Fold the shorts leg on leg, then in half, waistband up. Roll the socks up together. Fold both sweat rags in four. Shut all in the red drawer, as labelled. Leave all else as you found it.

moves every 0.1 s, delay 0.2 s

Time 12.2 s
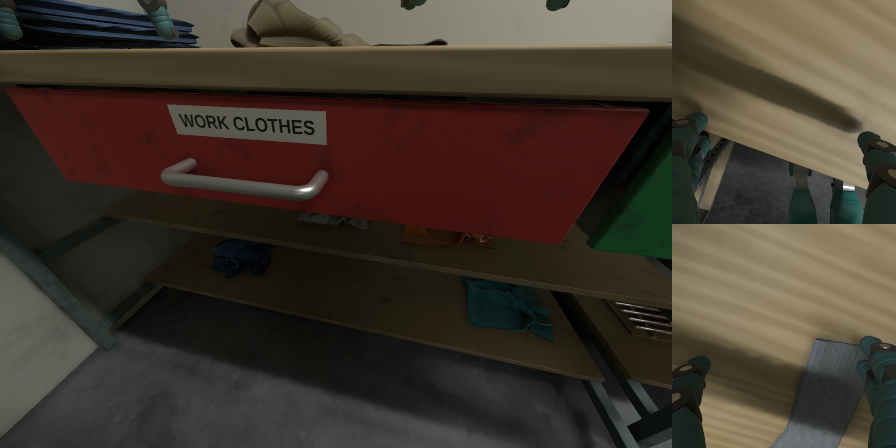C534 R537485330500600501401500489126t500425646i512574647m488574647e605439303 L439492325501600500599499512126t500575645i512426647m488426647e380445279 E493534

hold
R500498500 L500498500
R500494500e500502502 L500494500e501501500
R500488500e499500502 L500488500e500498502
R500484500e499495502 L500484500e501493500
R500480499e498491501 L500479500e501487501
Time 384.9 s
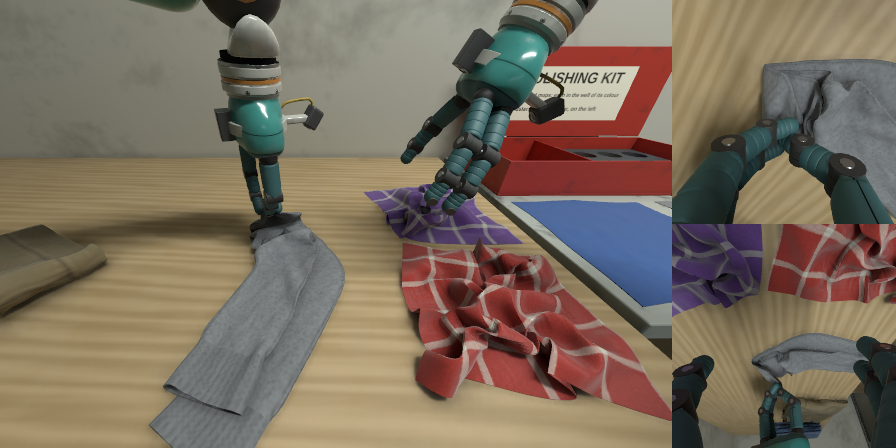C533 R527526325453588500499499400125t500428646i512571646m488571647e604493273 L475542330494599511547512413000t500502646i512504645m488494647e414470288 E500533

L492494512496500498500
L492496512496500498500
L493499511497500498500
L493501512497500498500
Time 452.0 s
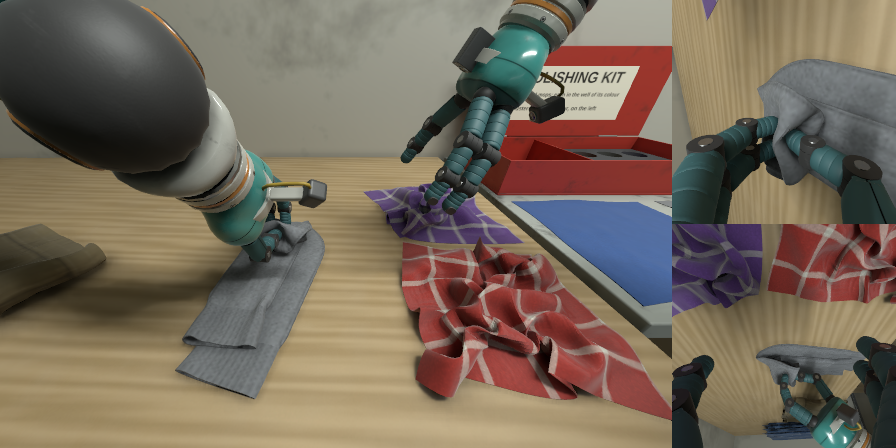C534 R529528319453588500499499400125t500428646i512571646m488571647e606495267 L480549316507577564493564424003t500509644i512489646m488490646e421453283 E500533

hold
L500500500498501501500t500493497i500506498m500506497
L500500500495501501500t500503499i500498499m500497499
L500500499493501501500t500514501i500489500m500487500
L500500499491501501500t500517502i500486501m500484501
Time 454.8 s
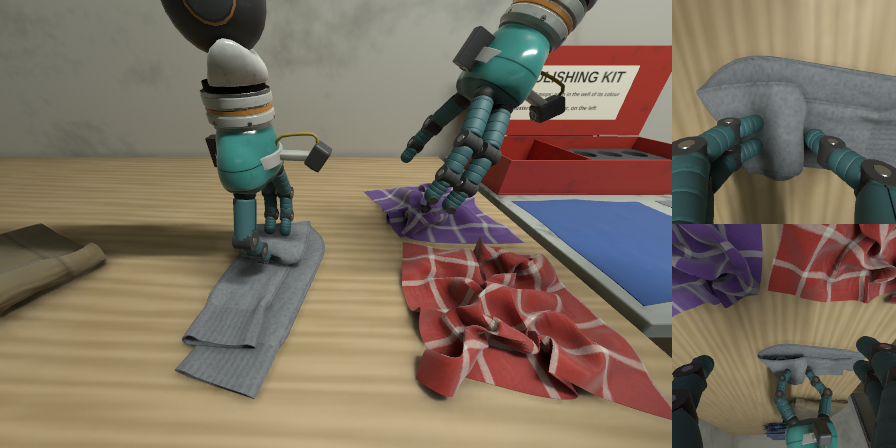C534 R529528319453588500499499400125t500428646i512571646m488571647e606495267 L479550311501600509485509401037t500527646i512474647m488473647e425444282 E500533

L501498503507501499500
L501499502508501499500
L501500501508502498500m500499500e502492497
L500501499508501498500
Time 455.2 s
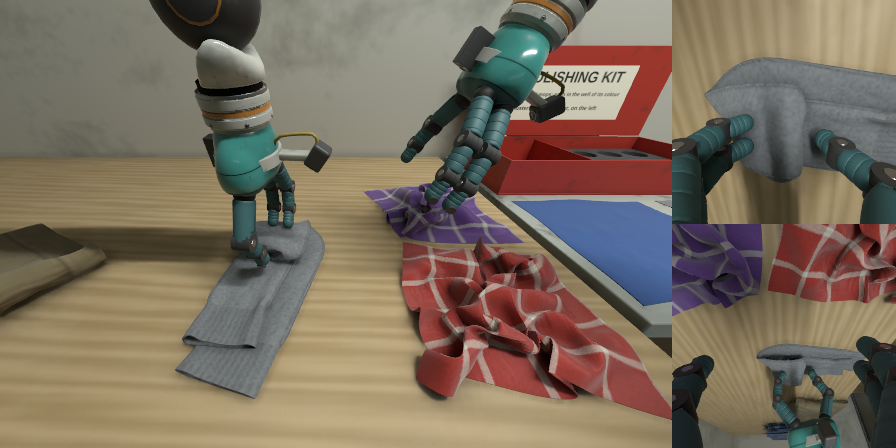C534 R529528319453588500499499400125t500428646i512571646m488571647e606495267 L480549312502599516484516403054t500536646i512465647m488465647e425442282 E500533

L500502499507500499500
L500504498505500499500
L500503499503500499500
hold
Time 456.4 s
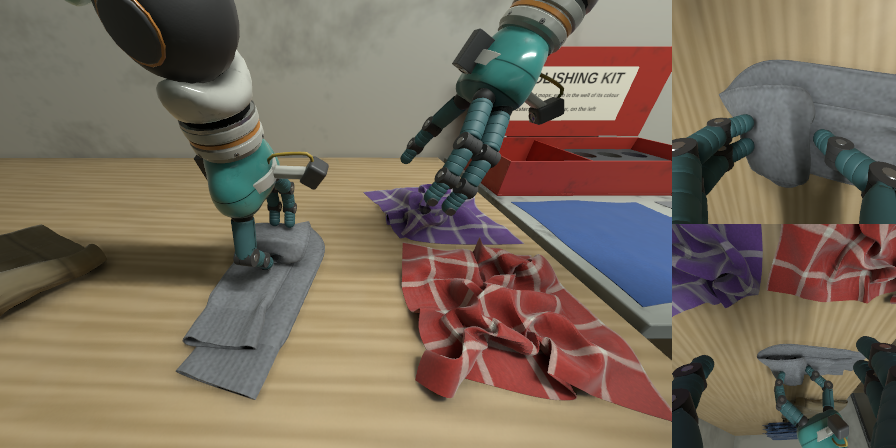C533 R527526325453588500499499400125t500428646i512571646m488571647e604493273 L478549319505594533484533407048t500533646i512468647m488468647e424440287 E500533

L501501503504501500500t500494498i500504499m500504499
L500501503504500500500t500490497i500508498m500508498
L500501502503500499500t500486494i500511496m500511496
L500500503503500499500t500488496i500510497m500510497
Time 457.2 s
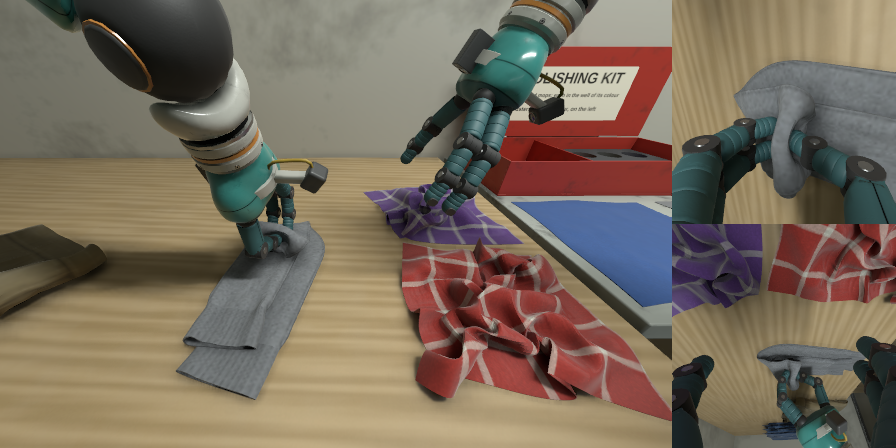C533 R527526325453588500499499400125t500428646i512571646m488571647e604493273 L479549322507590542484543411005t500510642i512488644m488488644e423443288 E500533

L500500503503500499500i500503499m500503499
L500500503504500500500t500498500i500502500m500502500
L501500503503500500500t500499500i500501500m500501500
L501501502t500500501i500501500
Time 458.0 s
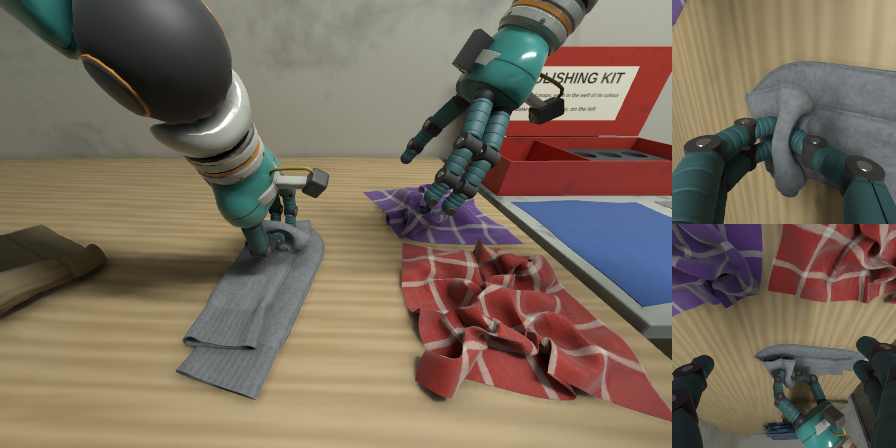C533 R527526325453588500499499400125t500428646i512571646m488571647e604493273 L479549324508587549485550415007t500511644i512488646m488487645e422445288 E500533

L500500500
L500500500499500500500
L499501500496500500500t500501501
L499501501493500501500e508490500
L500500501491500502500
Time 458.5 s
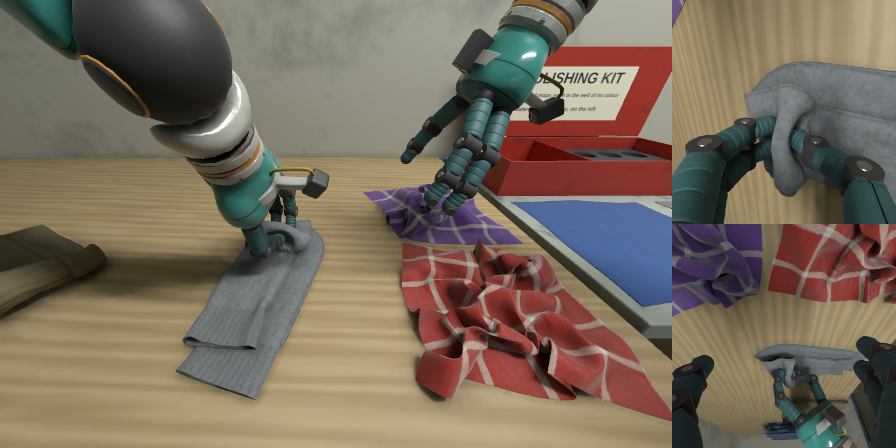C533 R527526325453588500499499400125t500428646i512571646m488571647e604493273 L479550324508587548484549414008t500512645i512487647m488487646e422445288 E500533

L501500501491500502500
L500500501491500501500
L500501501491500501500
hold
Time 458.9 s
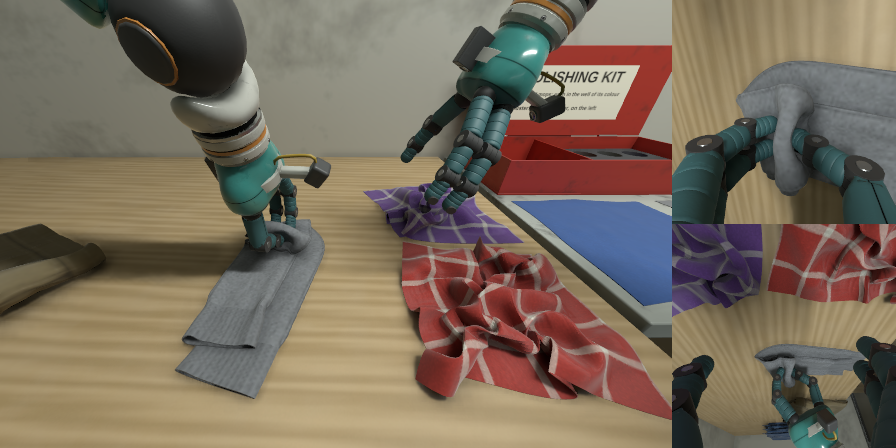C533 R527527321453588500500499400125t500428646i512571646m488571647e605494269 L479551320506593536484537409009t500513646i512487647m488487646e426442284 E500533

L501500500498500500500
hold
hold
hold
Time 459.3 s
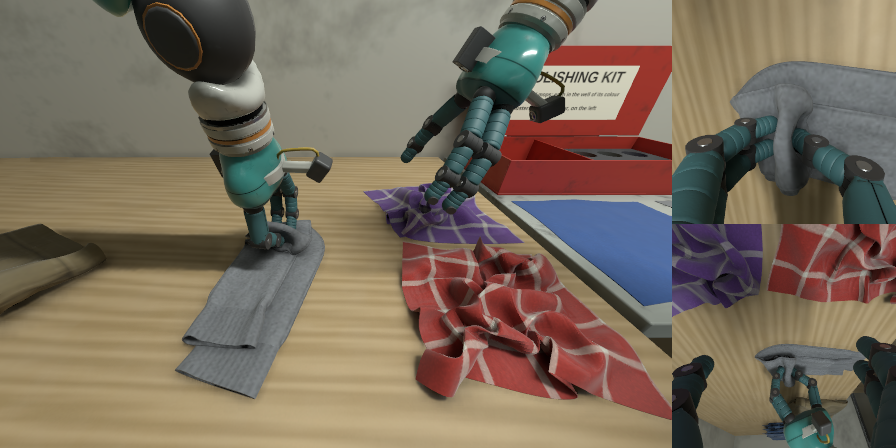C534 R529528319453588500499499400125t500428646i512571646m488571647e606495267 L481552318506595530483531406009t500513646i512487647m488487646e428442282 E500533

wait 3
L499501499497500501500i500499500
L499501498493500502500t500506500i500493500m500494500e505498500
L499500497491500502500t500515500i500486500m500486500
L499500498492500502500t500518500i500484500m500484500
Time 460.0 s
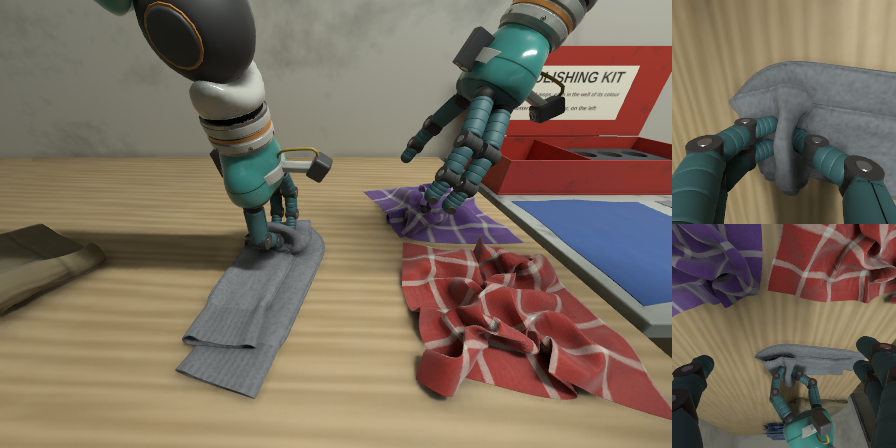C534 R529528319453588500499499400125t500428646i512571646m488571647e606495267 L481552317505596529483529406009t500513646i512487647m488487646e429442282 E500533

L499501498492500502500m500487500
L500500498491500501500i500493500
L500499498491500501500
L499499498492500502500
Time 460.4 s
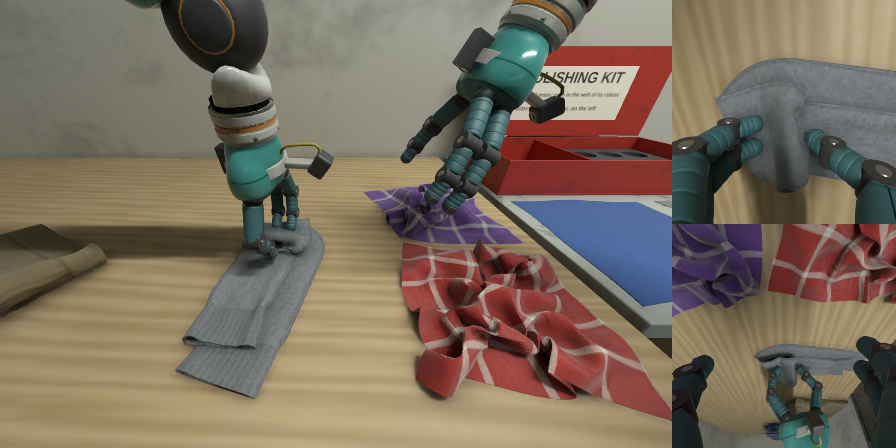C533 R527527321453588500500499400125t500428646i512571646m488571647e605494269 L479552318502599517483517403040t500530646i512472647m488472646e428443284 E500533

L499499498492500502500e503506502
L500499498491500501500
L500499499491500501500
L500498499492500502500
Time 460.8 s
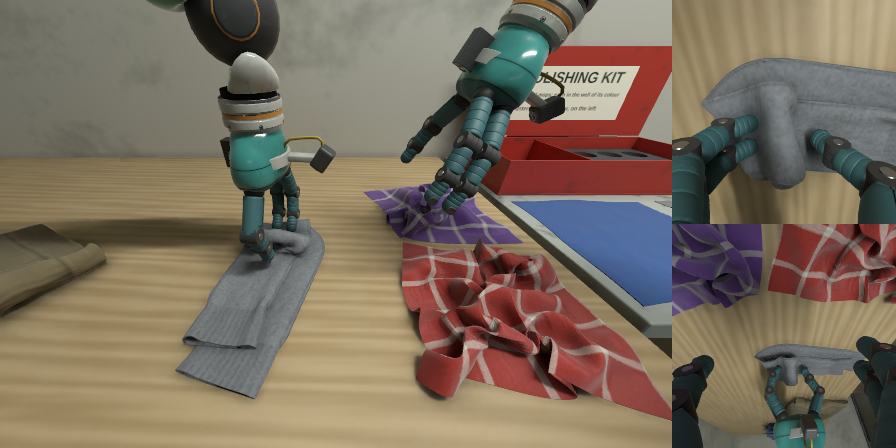C534 R529528319453588500499499400125t500428646i512571646m488571647e606495267 L480552315500600504482504402046t500532646i512469647m488469646e429446283 E500533

L500497499492500502500
L500498499492500501500
L500499499495500501500
hold
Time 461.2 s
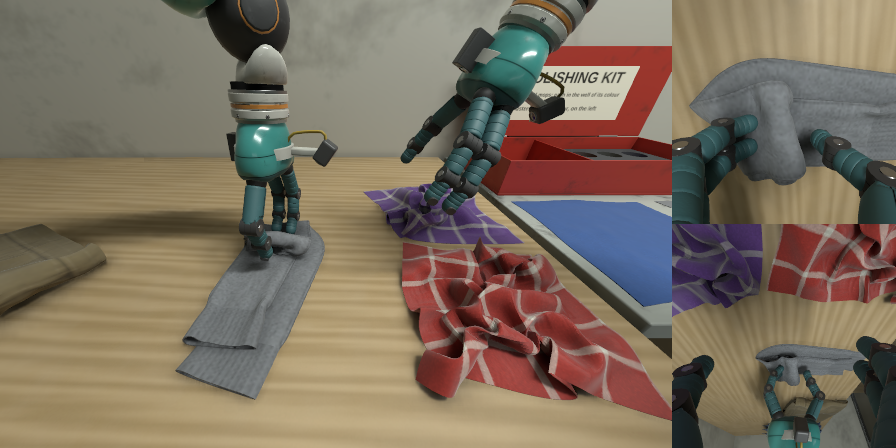C534 R529528319453588500499499400125t500428646i512571646m488571647e606495266 L480551314498600491482491402046t500532646i512469647m488469646e430450284 E500533

hold
L500500500500500500500
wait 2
L500499501497500500500
L500498502494499501500
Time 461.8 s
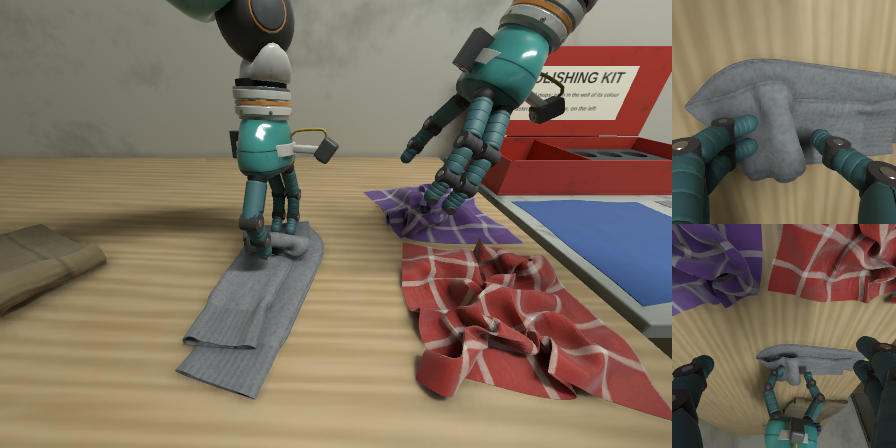C534 R529528319453588500499499400125t500428646i512571646m488571647e606495267 L480550314497599487482486403046t500532646i512469647m488469646e431452285 E500533

L501498503490499502500
L501497503487499502500
L501497503486499502500
L501497503486499502500
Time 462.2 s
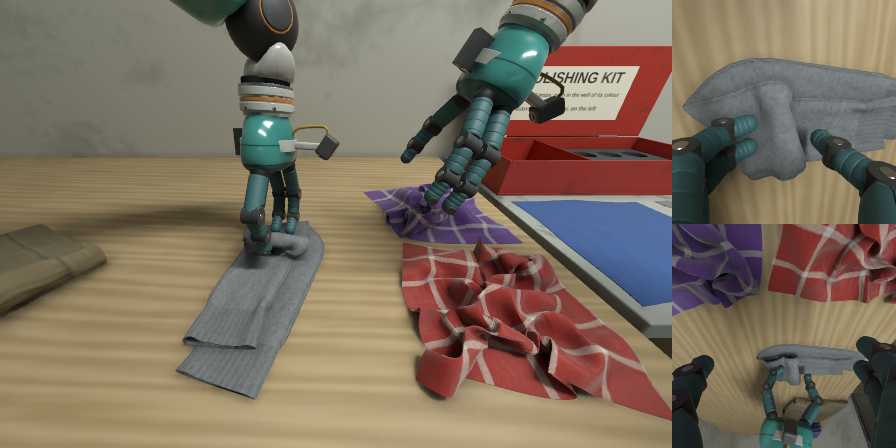C534 R529528319453588500499499400125t500428646i512571646m488571647e606495267 L480550315496597475484475405046t500532646i512469647m488469646e435457286 E500533

L501497502486499502500
L501497503487498502500
L501497503490499502500
L501498501493499501500
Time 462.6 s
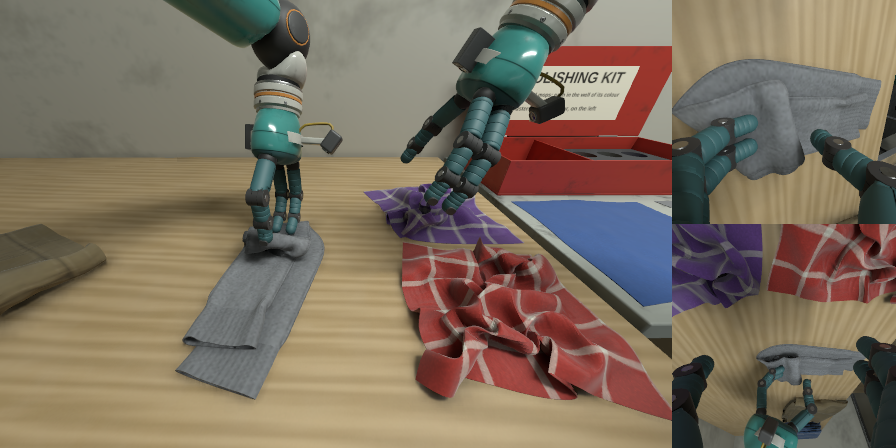C534 R529528319453588500499499400125t500428646i512571646m488571647e606495267 L480548315494590458486457411046t500532646i512469647m488469646e441464287 E500533

L500499500496500501500
hold
L500500501500500500500
hold
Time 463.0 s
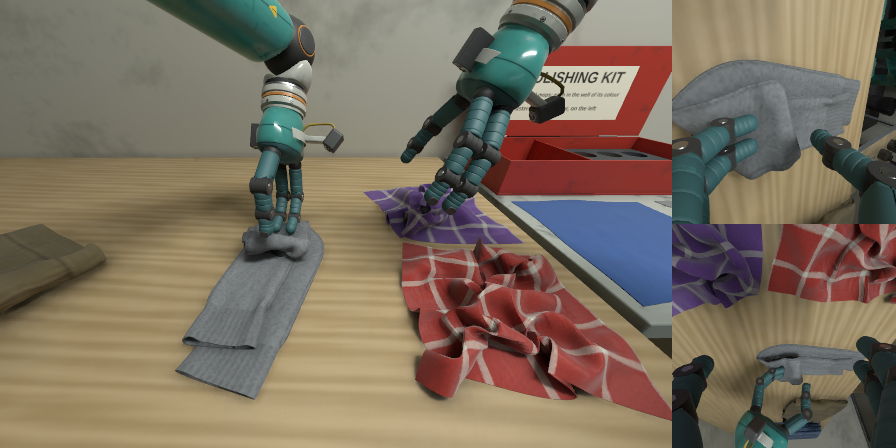C533 R527527321453588500500499400125t500428646i512571646m488571647e605494269 L479546318493585447488447416046t500532646i512469647m488469646e448471288 E500533

hold
hold
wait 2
L500501501499499500500t500495500i500504500m500504500
L501501503498499501500t500488500i500512500m500511500
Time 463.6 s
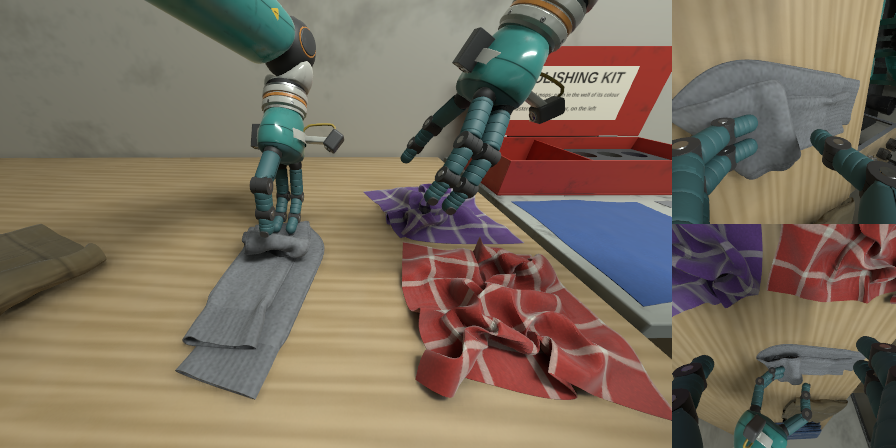C534 R529528319453588500499499400125t500428646i512571646m488571647e606495267 L481547316493585447488447416046t500532646i512469647m488469646e449472286 E500533

L501501503497499501500t500487500i500512500m500511500
L501501503497498501500t500494500i500511500m500511500
L501502504497498500500t500495500i500505500m500504500
L500502502497499500500i500503500m500504500e531526489
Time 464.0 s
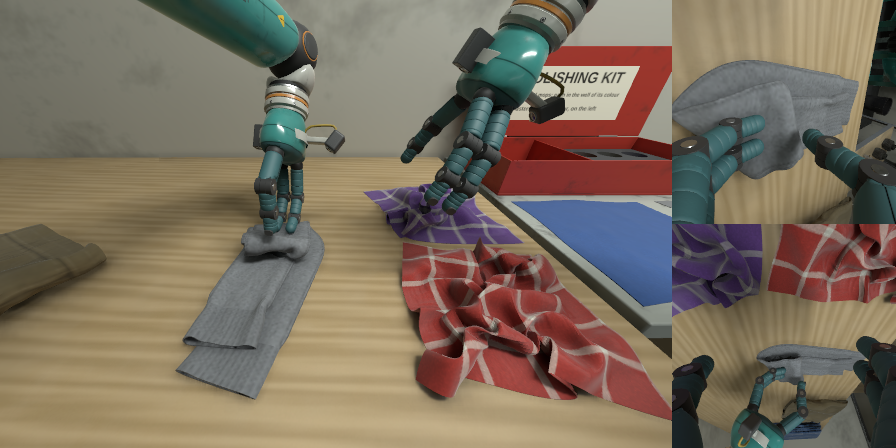C534 R529528319453588500499499400125t500428646i512571646m488571647e606495267 L481547317493583445489445417029t500523646i512478647m488477646e453475285 E500533

L500502500499498500500t500495498i500502499m500501499e517515493
L500501502501498500500t500499500i500501500m500502500e502502499
L499501503502498500500e494496502
L498504503502498501500e489494504
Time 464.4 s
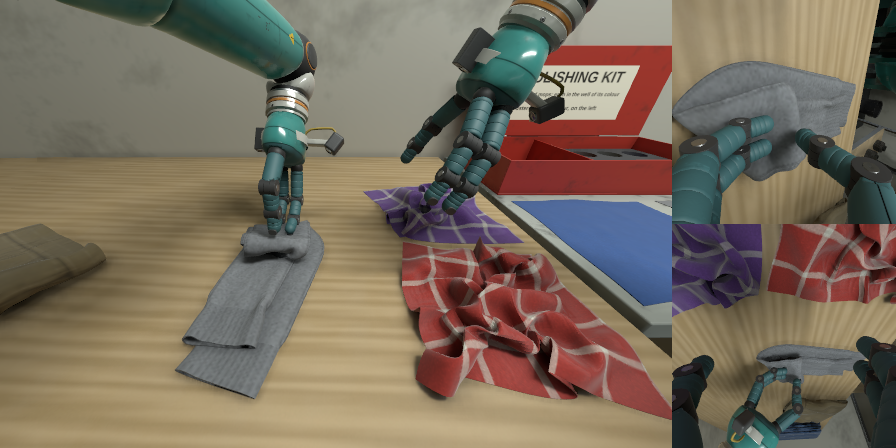C533 R527527321453588500500499400125t500428646i512571646m488571647e605494269 L480547320495581442492442419018t500518646i512483647m488482646e462483284 E500533

L498503503504498501500e475485509
L500502501506499500500
L500500500509499499500
L500500498510499499500
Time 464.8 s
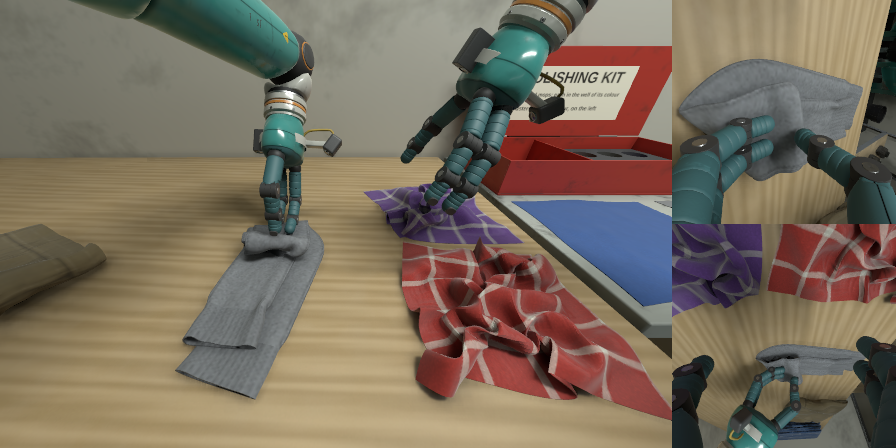C534 R529528319453588500499499400125t500428646i512571646m488571647e606495267 L481549319495583445495445417017t500518646i512484647m488483646e458481284 E500533

L500500498510499499500
L500501498510499499500
L500501497510498499500
L500500497510498499500
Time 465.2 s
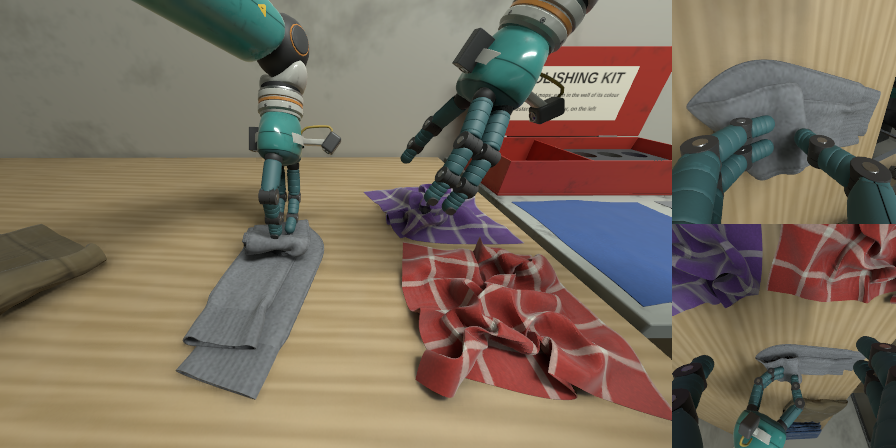C533 R527526325453588500499499400125t500428646i512571646m488571647e604493273 L480547325497590457495457410017t500518646i512484647m488483646e442467293 E500533

hold
L500500499502500500500
hold
hold
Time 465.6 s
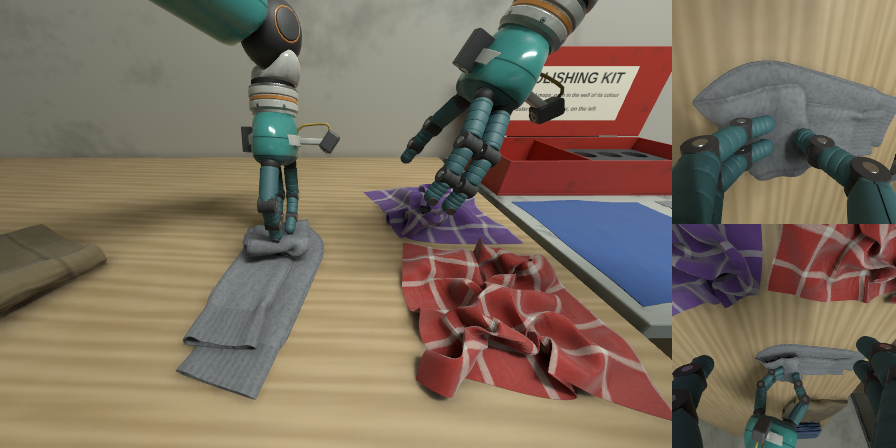C533 R527526325453588500499499400125t500428646i512571646m488571647e604493273 L480548324499595469497469405017t500518646i512484647m488483646e434461293 E500533

L499500501
Lt500504500i500495500m500496501
L500500500504500500500t500512500i500487500m500487501
L500499501507499500500t500520500i500479500m500479500
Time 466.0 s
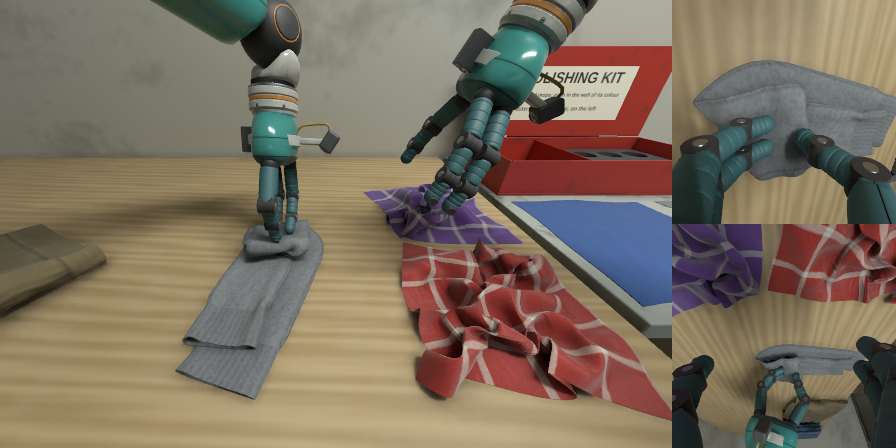C534 R529528319453588500499499400125t500428646i512571646m488571647e606495267 L481550318498595469497469405017t500518646i512484647m488483646e435463286 E500533

L499498501509499499500t500521500i500478500m500478500
L498499501509499499500
L499499501509499500500
L499499502509499500500
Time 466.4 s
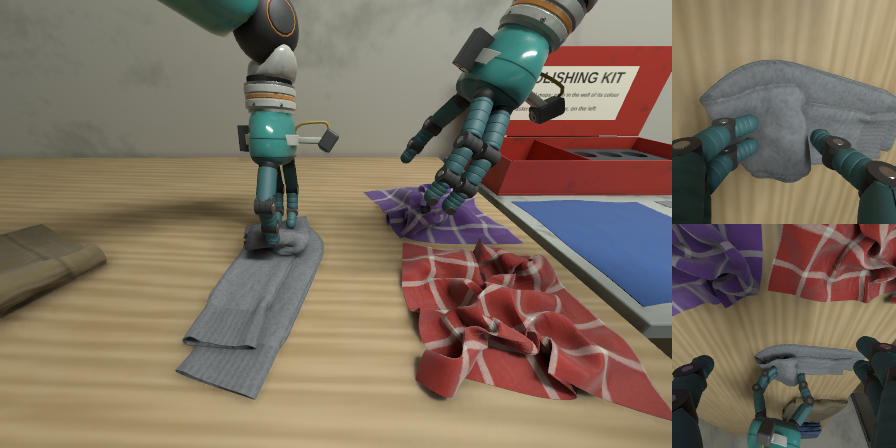C533 R527526325453588500500499400125t500428646i512571646m488571647e604493273 L479547325500598480498480402058t500538646i512463647m488463647e429456292 E500533

L499498502509499500500
L499499502508499500500
L499499502506498500500
L499499503505497500500
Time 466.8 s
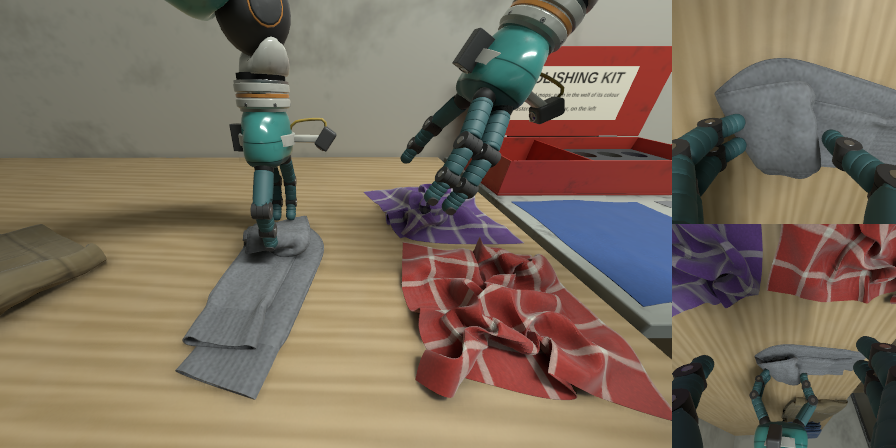C533 R527527321453588500500499400125t500428646i512571646m488571647e605494269 L479548321500600491499491400067t500543646i512458647m488458647e427454286 E500533

L499499504504496500500
L498499504503496500500
L498499504503497500500
L498499504503497500500
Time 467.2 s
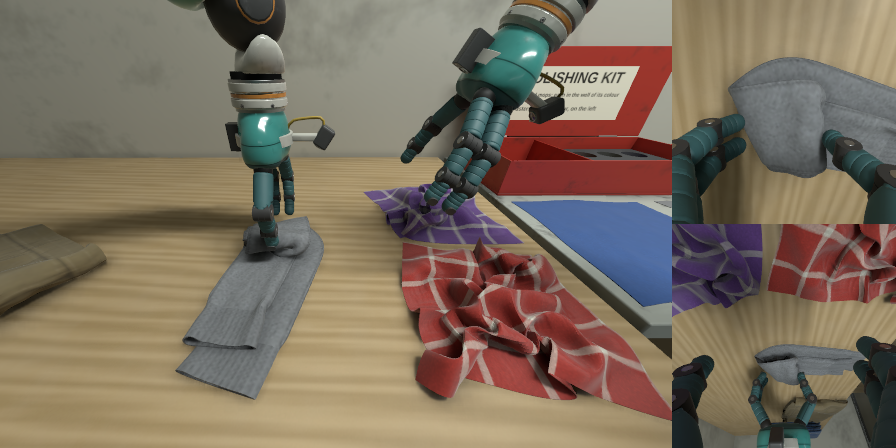C534 R529528319453588500499499400125t500428646i512571646m488571647e606495266 L480549321500600500504500400067t500543646i512458647m488458647e427451284 E500533

L499499504502496500500
L499500504500496500500
L499501504497497500500
L499503504493498499500
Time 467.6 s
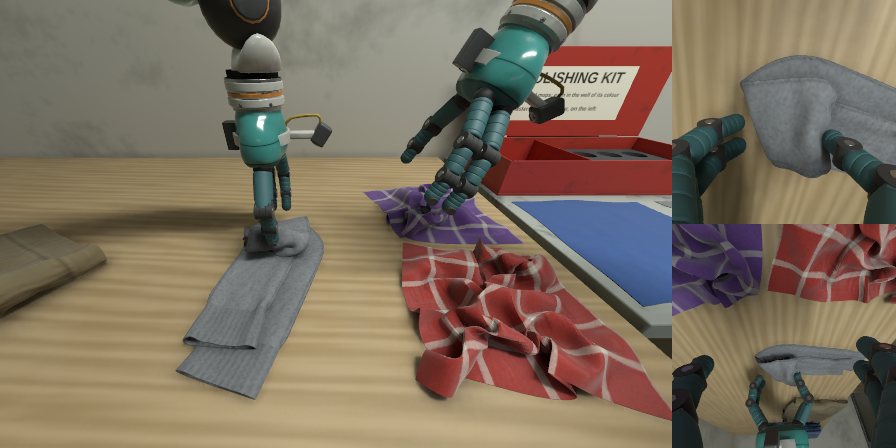C533 R527526325453588500499499400125t500428646i512571646m488571647e604493273 L478546329500600503509503400067t500543646i512458647m488458647e426448290 E500533

L499503504492498499500
L498504503491498499500
L499503502491499499500
L500504501491500499500
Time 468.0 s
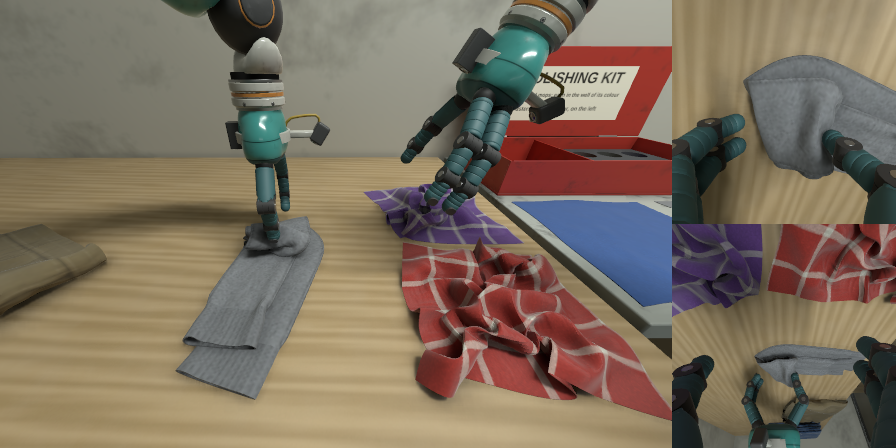C533 R527526325453588500499499400125t500428646i512571646m488571647e604493273 L477547331501600494513494401067t500543646i512458647m488458647e427454291 E500533

L500503501491500499500
L500504500491500499500
L500504501492500498500
L500504500491500498500
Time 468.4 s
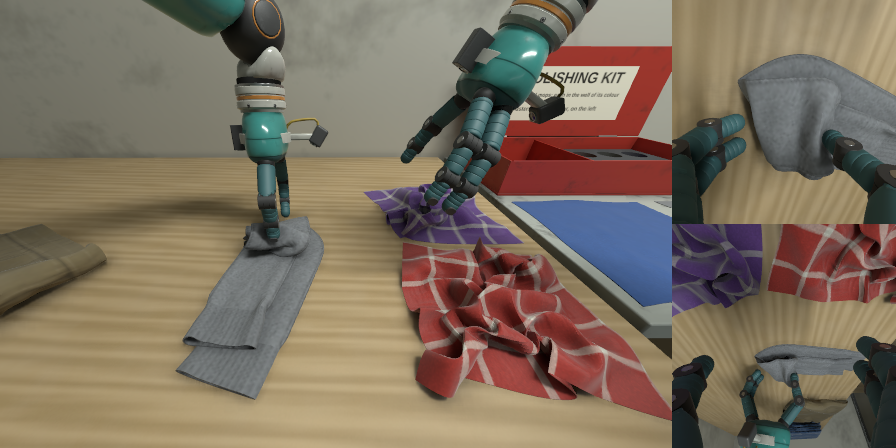C533 R527526325453588500499499400125t500428646i512571646m488571647e604493273 L477549331502598481513481403067t500543646i512458647m488458647e430459292 E500533

L500503500491500499500
L500503500492500499500
L500502500495500499500
hold
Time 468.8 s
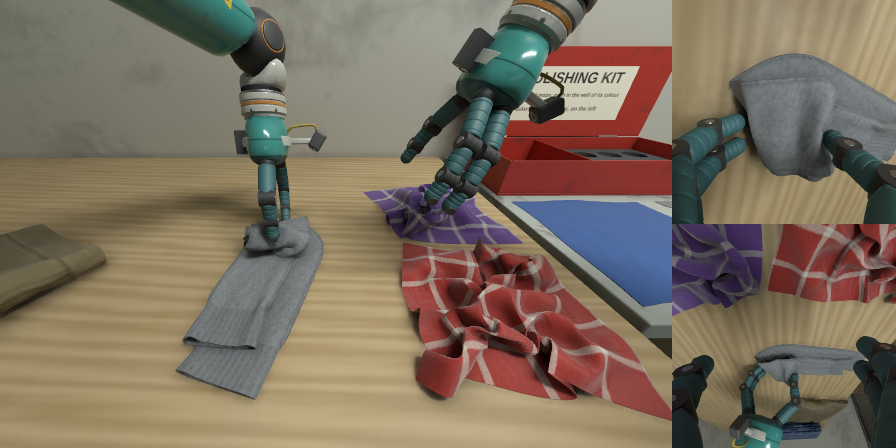C533 R527526325453588500499499400125t500428646i512571646m488571647e604493273 L477550331505595468513468406067t500543646i512458647m488458647e434466293 E500533

hold
hold
L501501498500500501500t500496500i500504500m500504500
L501501497499500501500t500488500i500512500m500512500
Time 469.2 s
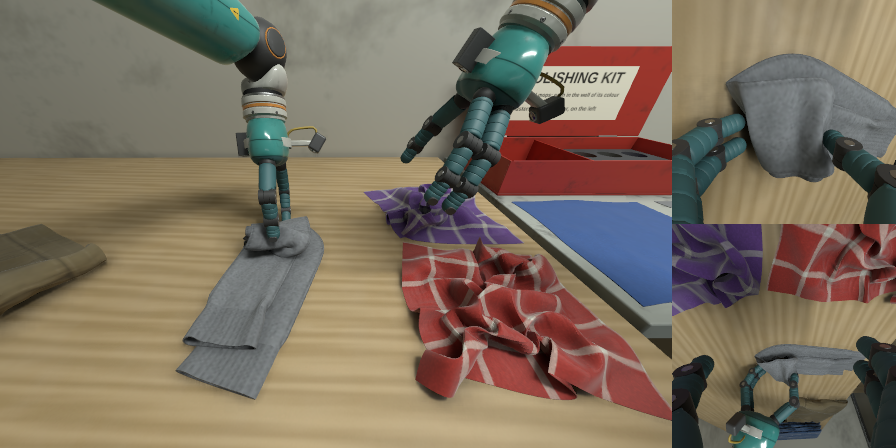C533 R527526325453588500499499400125t500428646i512571646m488571647e604493273 L477550331505593464512464408067t500543646i512458647m488458647e436469293 E500533

L501501497498501500500i500512500
L501501497498501500500t500488500i500512500m500512500
L501501497498501500500t500487500i500512500m500512500
L501501497498501500500t500487500i500512500m500513500
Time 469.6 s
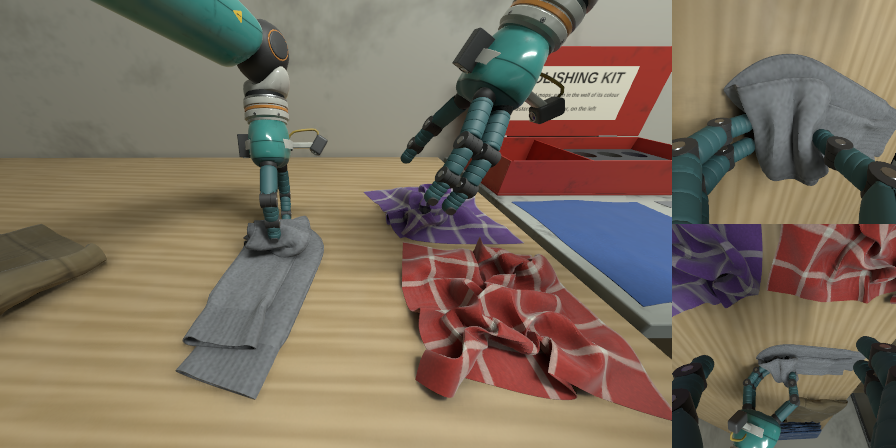C533 R527526325453588500499499400125t500428646i512571646m488571647e604493273 L477551329504593462512462408048t500533646i512468647m488468647e437469293 E500533

L501501497497500499500t500497499i500505500m500504500
L500501497498500500500t500493498i500505499m500506499
L500500496502501501500t500488496i500509497m500509497
L501498496507501501500t500484495i500511496m500512496e486480500
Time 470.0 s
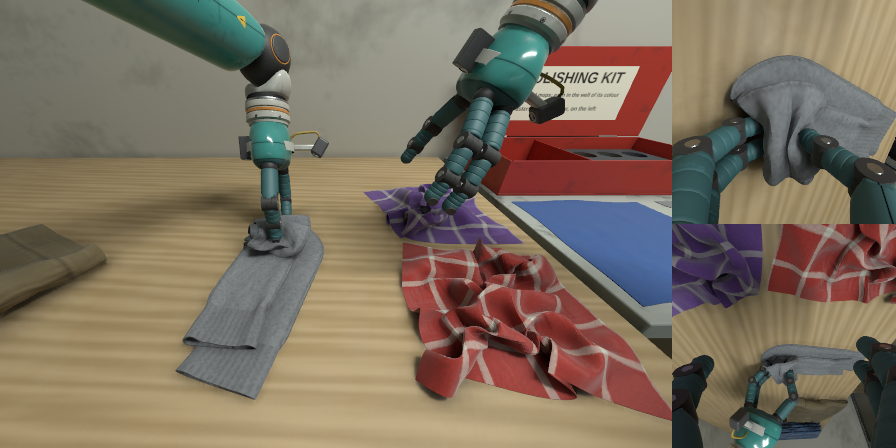C533 R527526325453588500499499400125t500428646i512571646m488571647e604493273 L478551328505591459511459410027t500522646i512478647m488479647e438470293 E500533

L500497496510501501500t500489496i500509497m500509497
L500498495512501501500t500492497i500507498m500507498
L501498495513501501500i500506499
L501498496514501501500
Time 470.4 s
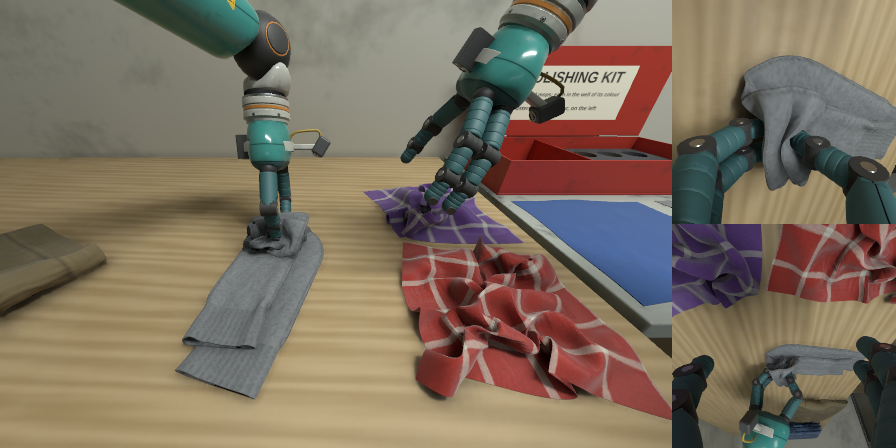C534 R529528319453588500499499400125t500428646i512571646m488571647e606495267 L479552320502596472510472405010t500512643i512485644m488486645e433463286 E500533

L501498496513501501500t500494498i500505499m500505499
L501498496512501501500t500495499i500504499
L500498497511500501500t500496499i500503499m500504499
L500498497512500501500t500497499m500503499
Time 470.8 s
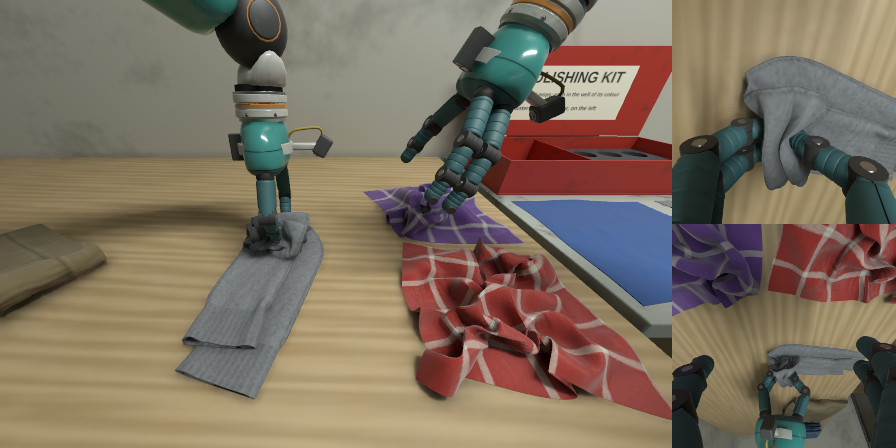C534 R529528319453588500499499400125t500428646i512571646m488571647e606495267 L480552319501599489509489401009t500512643i512486645m488486645e429457285 E500533

L501498497513501501500t500499500i500502500m500502500
L501498497514501502500t500500501i500501500m500501500e507478496
L501499497515501502500t500501501i500500501m500501500
L501499496516501501500m500501500
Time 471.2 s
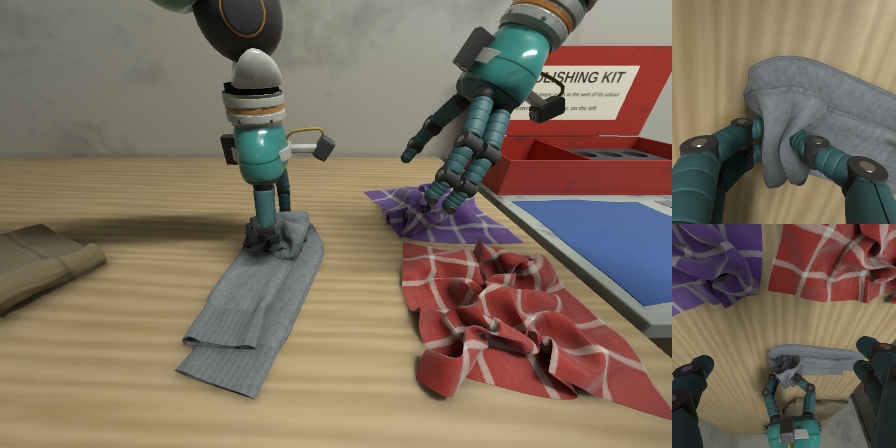C534 R529528319453588500499499400125t500428646i512571646m488571647e606495267 L480551318499600508508508401011t500513644i512485646m488485646e428449284 E500533

L501499496517501501500
L501499496516501501500
L501499498510500500500
Li500501500m500501500
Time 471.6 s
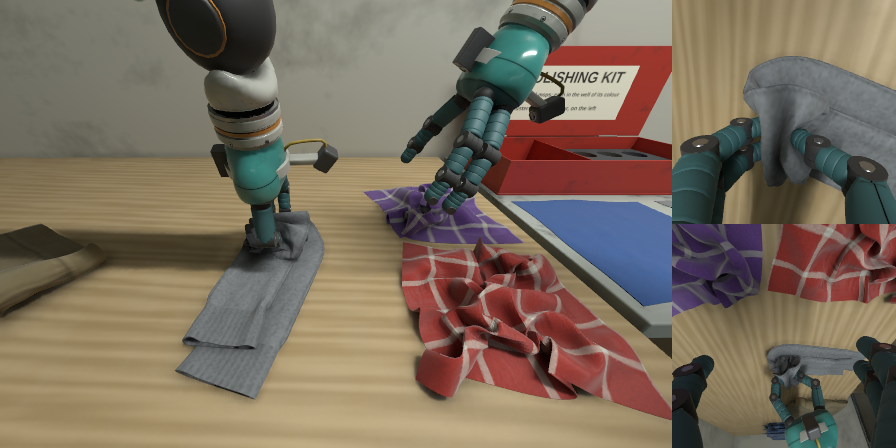C534 R529528319453588500499499400125t500428646i512571646m488571647e606495267 L480551316497595532506532405013t500514645i512484647m488485646e432441282 E500533

L500500501501500500500t500501500
hold
hold
Lt500499500
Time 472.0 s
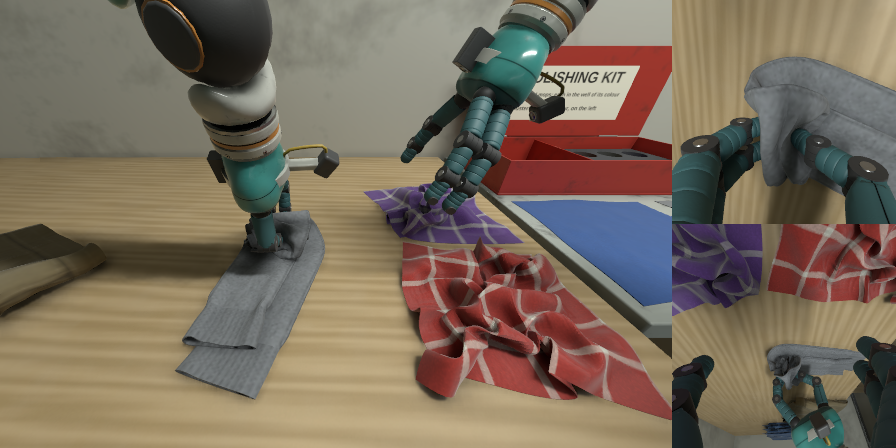C534 R529528319453588500499499400125t500428646i512571646m488571647e606495267 L480550316498593537506537407014t500515645i512484647m488484647e434440282 E500533

L500500500499500500500t500499500i500500499
L499500502495500500500t500505501i500495500m500495500
L499500504491500500500t500516501i500485500m500484500
L499500505489499499500t500523500i500479500m500478500
L499500504489499499500t500519500i500482500m500481500
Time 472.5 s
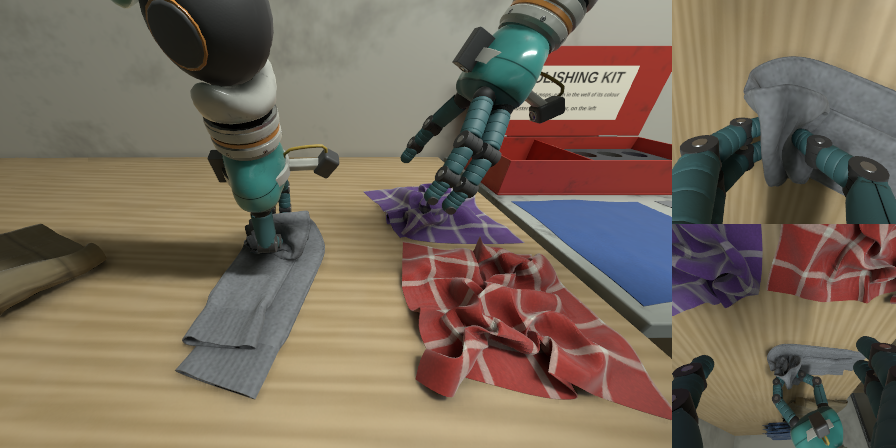C534 R529528319453588500499499400125t500428646i512571646m488571647e606495267 L480551316497594534506534406016t500516645i512483646m488484647e433440282 E500533

L499501505489500499500
L500501505489500499500
L500501505490500499500
L499501506490500499500
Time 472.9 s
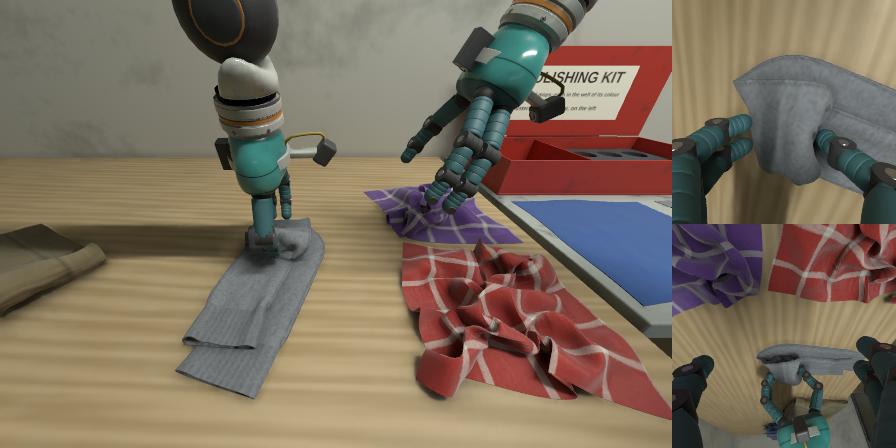C534 R529528319453588500499499400125t500428646i512571646m488571647e606495267 L480551318498598519507519402058t500538646i512463647m488463647e431442283 E500533

L499502507490500499500
L499502506491500500500
L500501504497501500500
L501499502503501500500e503494499
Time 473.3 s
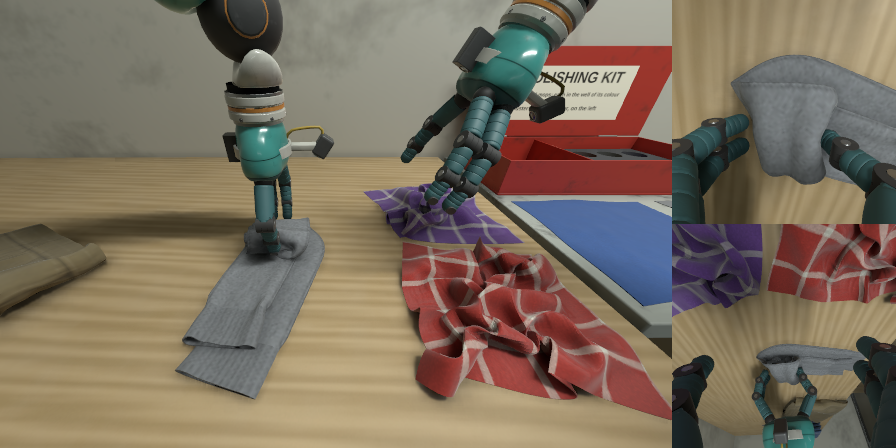C534 R529528319453588500499499400125t500428646i512571646m488571647e606495267 L479551321500600502507502400061t500539646i512462647m488461647e429451284 E500533

L500498500508501501500
L501497500510501501500
L500496500511500500500
L500495500511500500500
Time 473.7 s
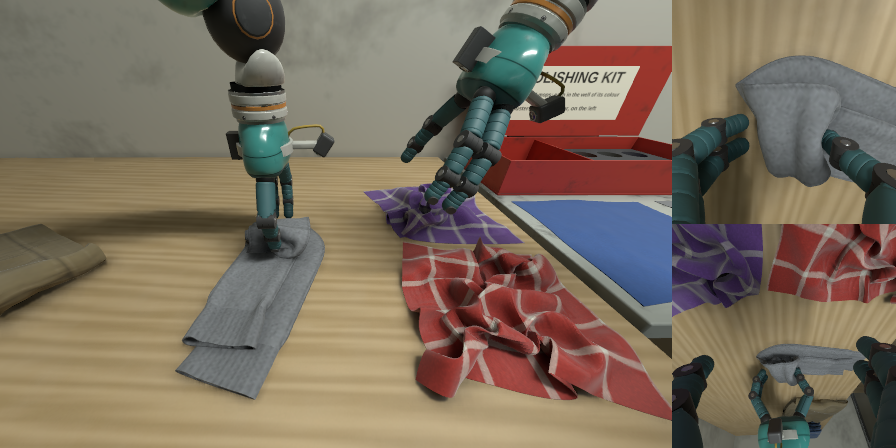C534 R529528319453588500499500400125t500428646i512571646m488571647e606495267 L480551322499600505506505400061t500539646i512461647m488461647e430448284 E500533

L500496499511501501500
L501497499511501501500
L501497498511501501500e504491497
L500497498511501501500e498497499
